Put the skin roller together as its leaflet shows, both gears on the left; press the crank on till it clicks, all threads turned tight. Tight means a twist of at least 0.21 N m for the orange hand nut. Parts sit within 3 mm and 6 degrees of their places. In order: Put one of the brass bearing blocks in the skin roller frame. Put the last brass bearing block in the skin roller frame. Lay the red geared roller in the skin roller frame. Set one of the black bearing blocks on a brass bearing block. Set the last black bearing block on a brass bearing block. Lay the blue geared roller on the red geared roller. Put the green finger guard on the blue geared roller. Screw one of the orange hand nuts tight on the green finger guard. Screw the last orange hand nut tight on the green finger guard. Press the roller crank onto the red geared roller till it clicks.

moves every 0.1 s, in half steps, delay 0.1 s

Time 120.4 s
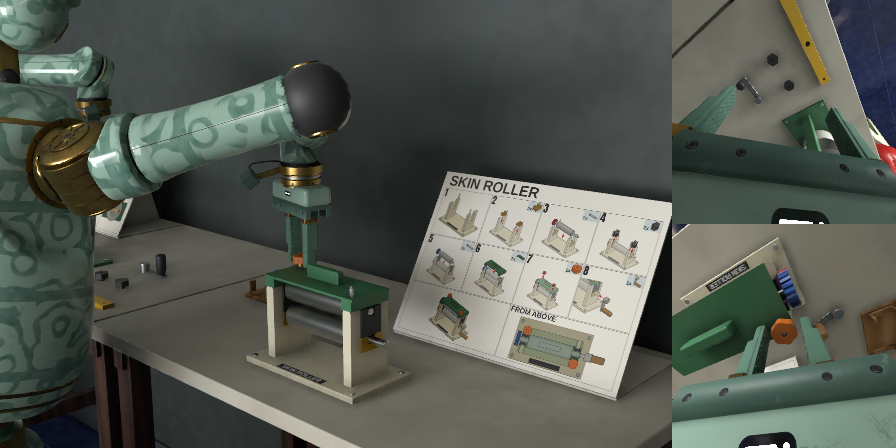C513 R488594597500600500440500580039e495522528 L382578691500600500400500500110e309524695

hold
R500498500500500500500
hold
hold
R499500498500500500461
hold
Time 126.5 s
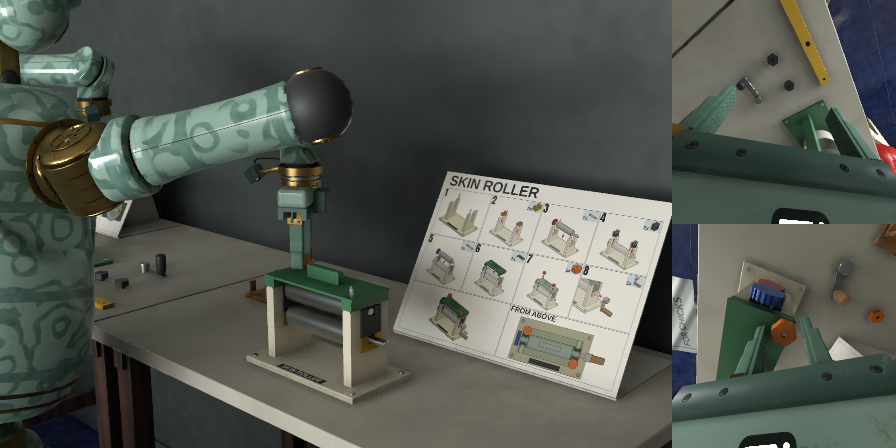C513 R488594597500600500509500600039e496524527 L382578691500600500400500500110e309524695

R499500498501382502500
R500500500501390502500
R500498500500432500500
R500498500500474500500
hold
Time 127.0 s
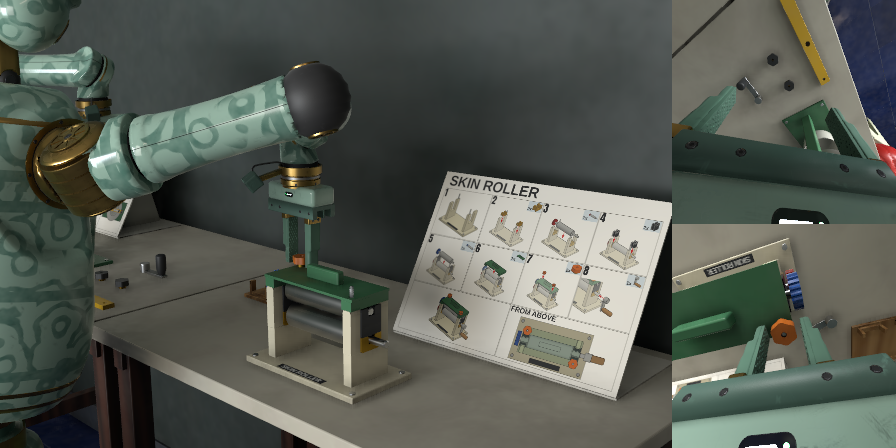C513 R488594597500600500431500573039e495523528 L382578691500600500400500500110e309524695

hold
R499500498499500498461
R499500498499508498500
R499498498500550500500e498496501
R499498498500592500500
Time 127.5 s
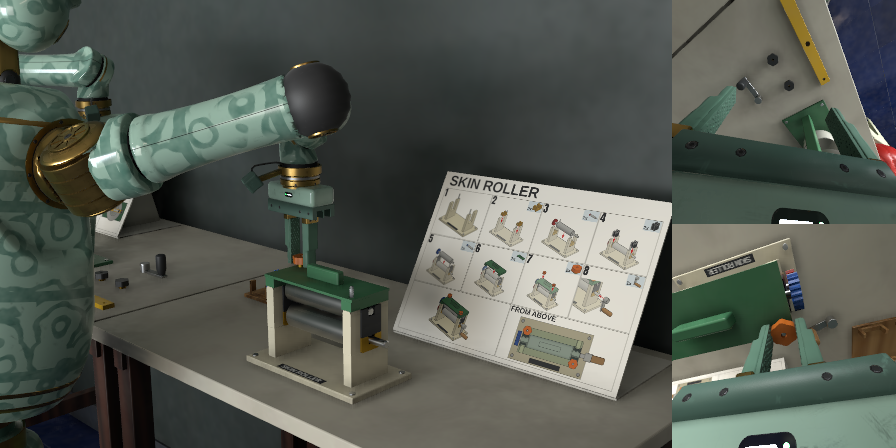C513 R488594597500600500436500577028e495522528 L382578691500600500400500500110e309524695

R499498498499612498500
R499498498499618498500
R499498498500620500500
R499498498500618500500
R499498498499618498500
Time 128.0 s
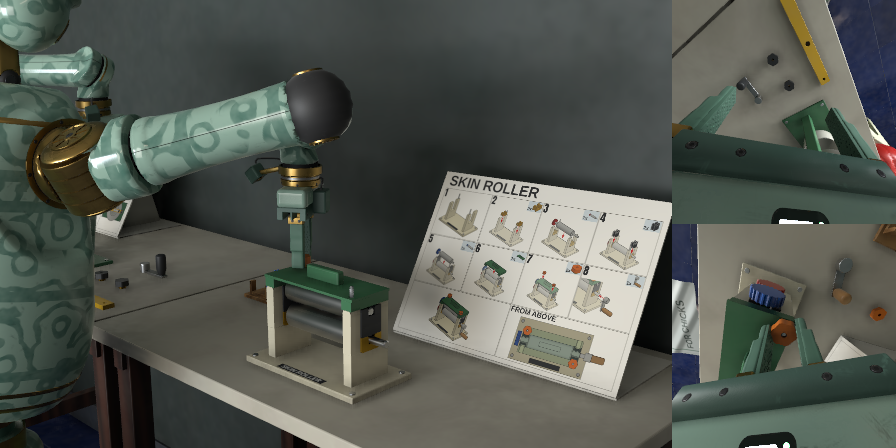C513 R488594597500600500534500594028e496525527 L382578691500600500400500500110e309524695

R499498498499618498500e501506502
R499498498499618498500
R499498498500618500500
R499498498500618500500
R499498498500618500500
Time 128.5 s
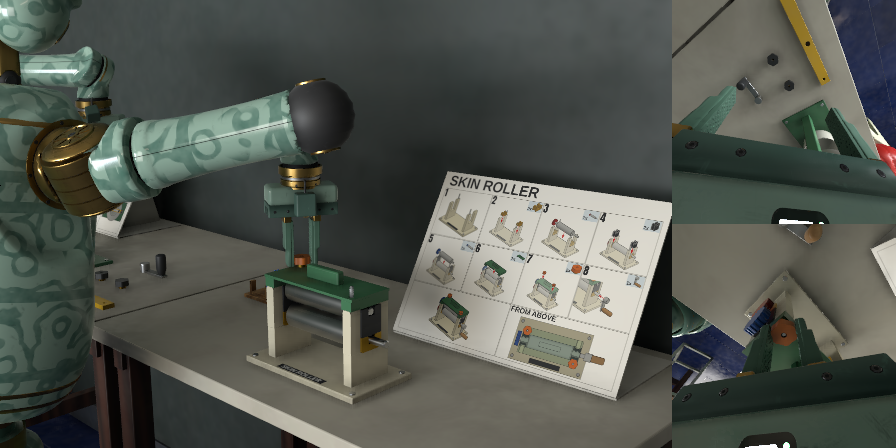C513 R488595597500600500599500513028e496528527 L382578691500600500400500500110e309524695

R499498498499618498500e501506502
R499500498497618500500
R499500498497618500500
R499500498499618498500
R499500498499618498500e501506502
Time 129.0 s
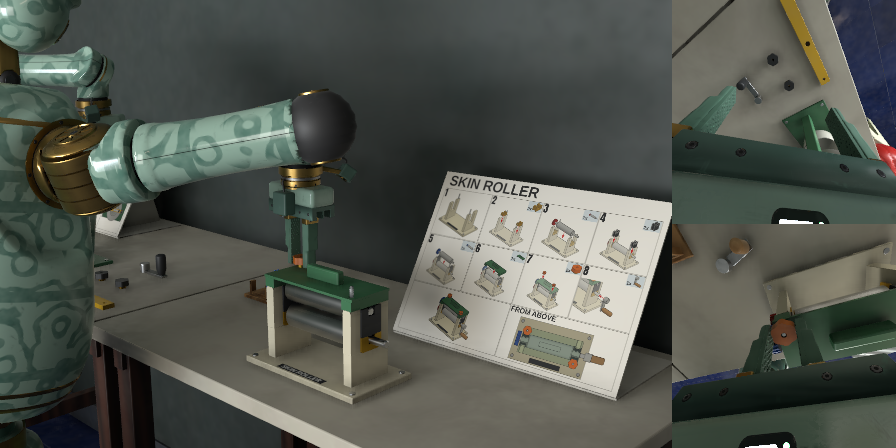C513 R488595597500600500558500418028e497531526 L382578691500600500400500500110e309524695

R499500498499618498500
R499500498499618498500
R499500498497618500500
R499500498498618501500
R497500500498618501500
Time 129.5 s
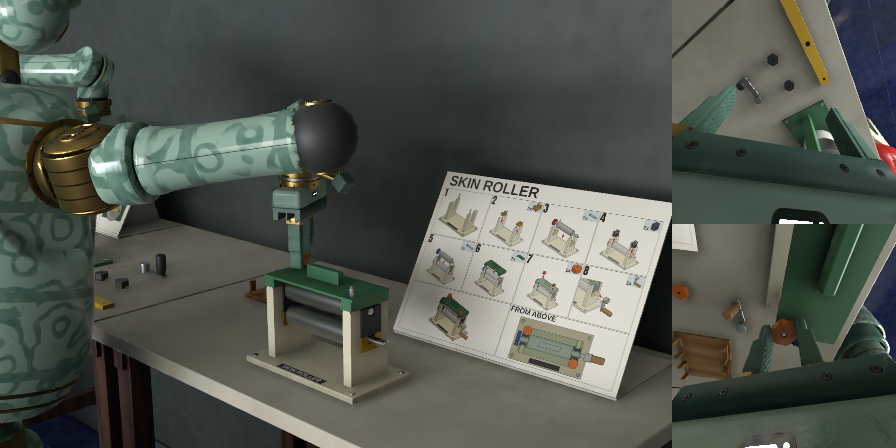C513 R488595597501600500454501411028e497534526 L382578691500600500400500500110e309524695

R497500500498618501500e501506502
R499500498498612501500
R499500498500572500500
R499500498500528500511
hold
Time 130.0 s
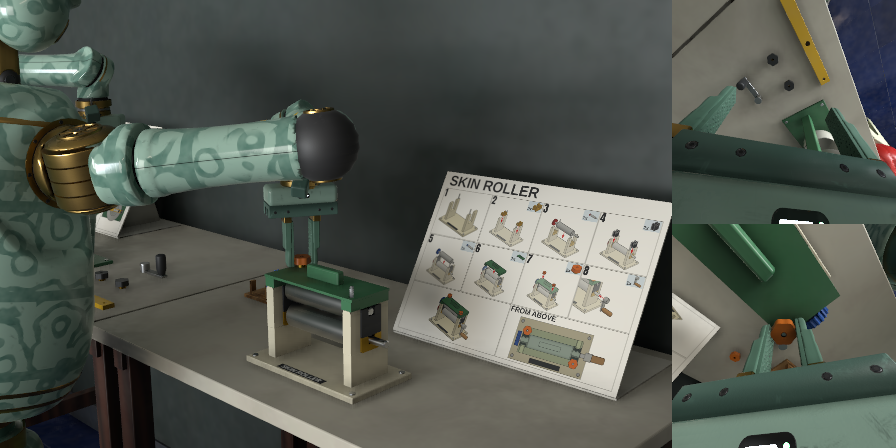C513 R488595597501600500403501475028e498536526 L382578691500600500400500500110e309524695

hold
hold
R500498500500494500500
R500498500500462500500
R500498500500426500500
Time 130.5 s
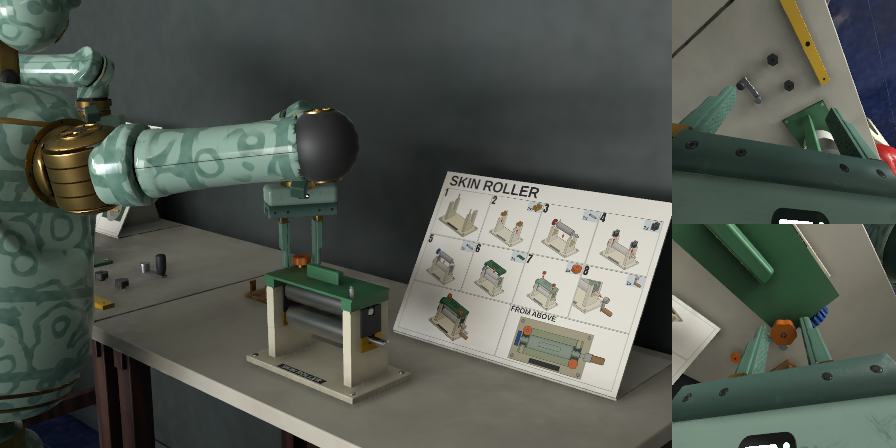C513 R488595597500600500404500472039e498536526 L382578691500600500400500500110e309524695

R499498498500408500500
R499500498500406500500
R500500500500406500500
R500498500500412500500
R499498498500444500500
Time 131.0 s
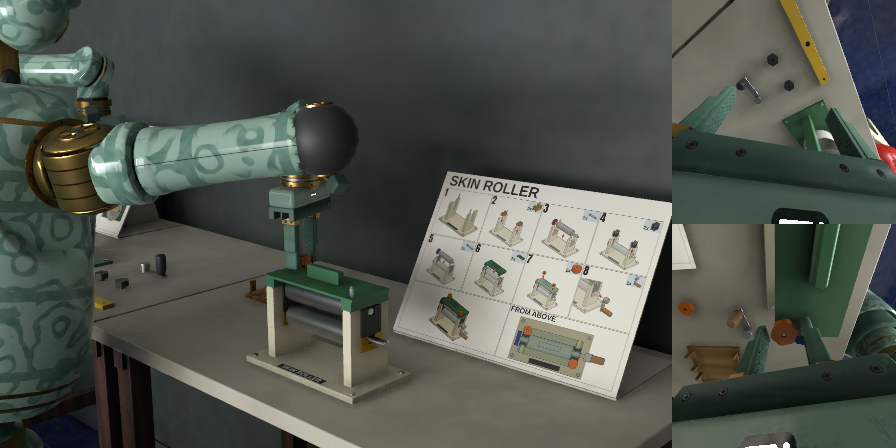C513 R488595597501600500456500410039e498535526 L382578691500600500400500500110e309524695

hold
hold
hold
R500500500501472502500e499492498
R500500500501448502461
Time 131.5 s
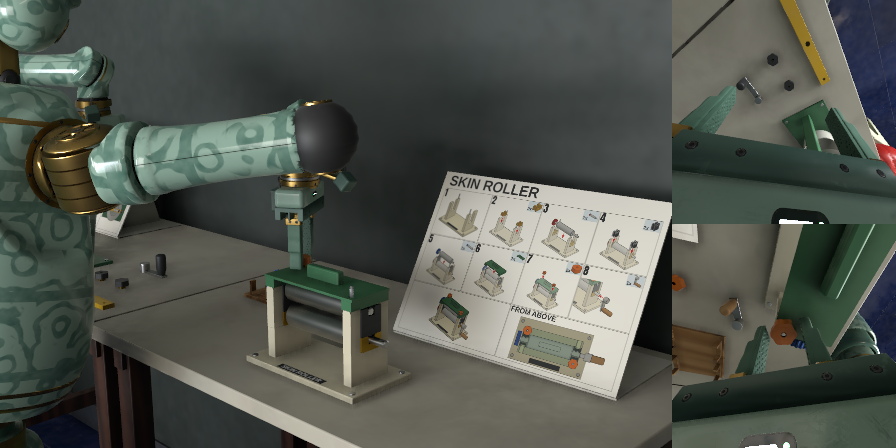C513 R488595597500600500474500403039e498534526 L382578691500600500400500500110e309524695

R500498500503460500500
hold
R500498500500498500500
R500498500500504500500
R500498500500528500500
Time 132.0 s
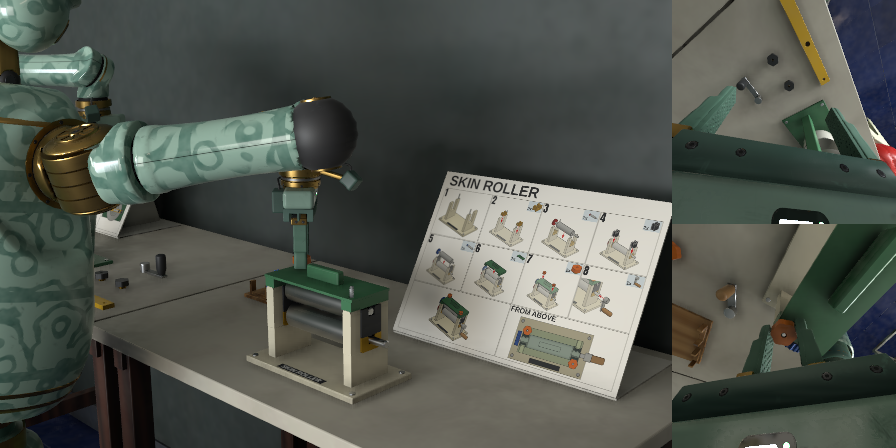C513 R488595597500600501496501400028e497533526 L382578691500600500400500500110e309524695

R500498500500556500500
R497498500500570500500
R497498500500568500500
R498498501500544500500
R500500500500518500500
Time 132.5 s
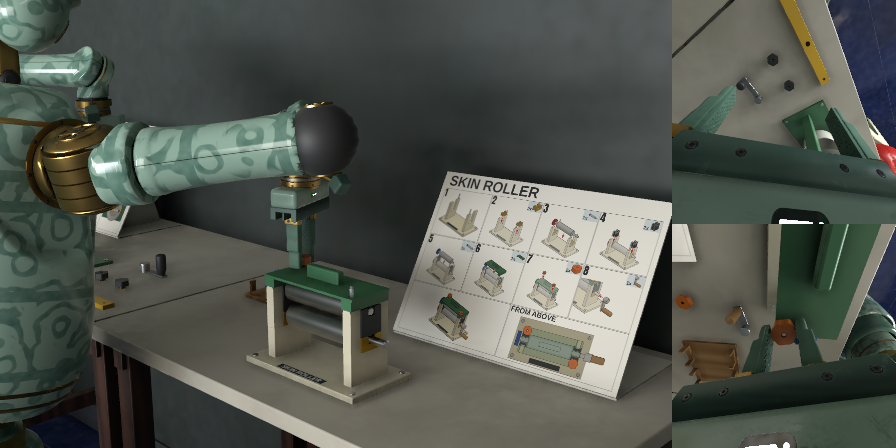C513 R488595597500600501451501413028e498534526 L382578691500600500400500500110e309524695

hold
hold
R500500500500502500516
hold
hold
hold
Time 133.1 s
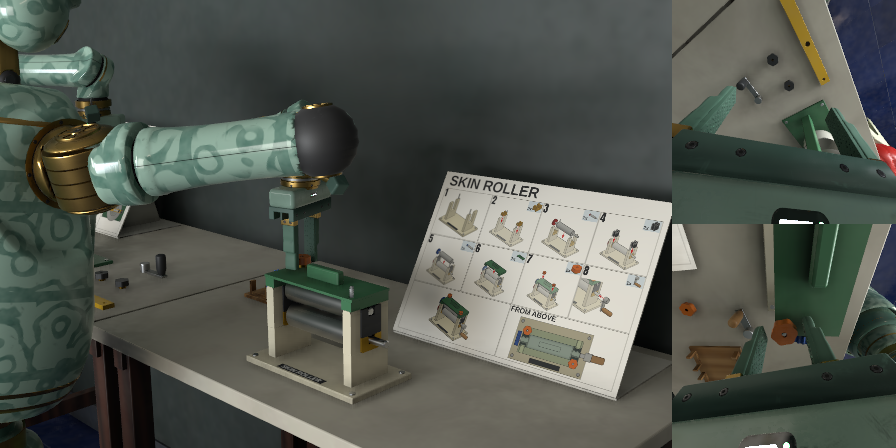C513 R488595597500600501448501415044e498535526 L382578691500600500400500500110e309524695

R499488498
R499470498
R499460498
R500460500
R500470500
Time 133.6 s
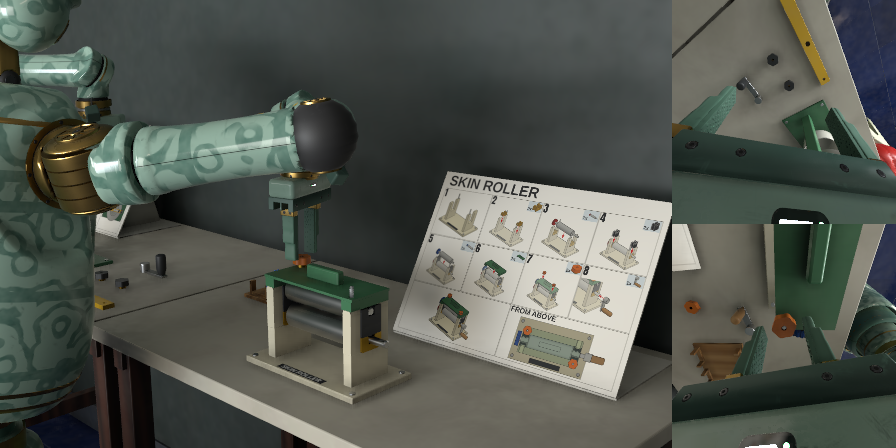C513 R488590597500600501447501415044e497533525 L382578691500600500400500500110e309524695

hold
R500496500
hold
hold
R500486500500488500503e498486501
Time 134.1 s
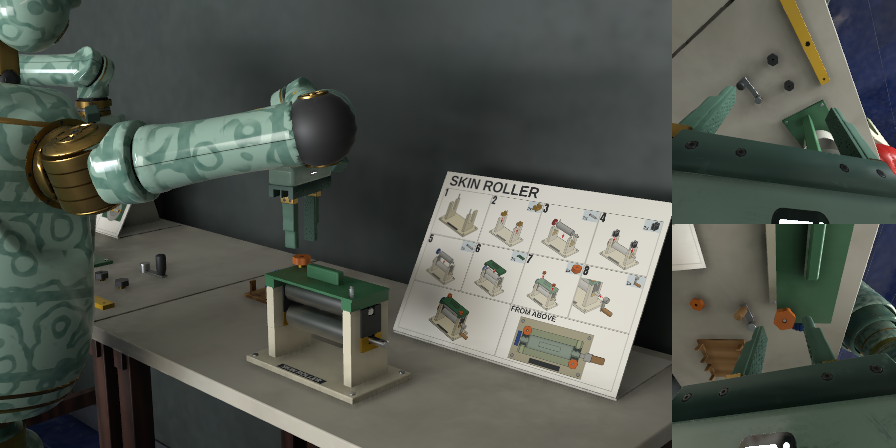C513 R488586597500600501447501415044e497531526 L382578691500600500400500500110e309524695

R501472502500474500500e494476502
R507464512500458500500
R513468526500446500500
R521492540500438500500
R524520547500432500500
